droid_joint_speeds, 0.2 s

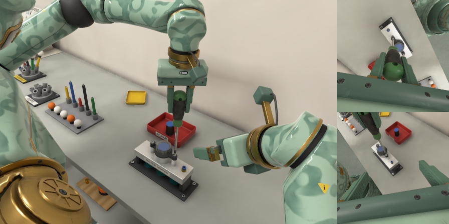R joints 50 75 -19 119 -89 88 -57, 431 -260 269, 25 71 -66, 94 -33 0, 110. L joints 129 -9 -100 67 -92 109 -89, 448 -104 280, 0 0 -100, -80 60 0, 32. Torso joints 300. Base. Camera 80 -455 614, 57 60 -57, 75 -66 5

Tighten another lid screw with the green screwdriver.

[-0.01, 0.01, 0.00, 0.00, 0.01, 0.00, 0.00, 0.00, -0.02, 0.04, 0.06, 0.10, -0.06, -0.02, 2.05, 0.80, 0.000, 0.000, 0.000, 0.00]
